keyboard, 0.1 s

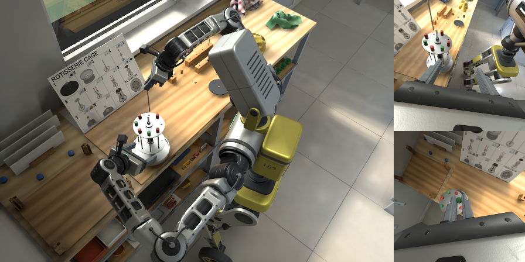R -124 887 836, -50 87 1, 2 0 100, 12. L -123 964 591, 43 57 69, 85 0 -53, 80. Base. Camera 1276, 5 81 58, 100 -7 0

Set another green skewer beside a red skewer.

R> a1 s1 x12
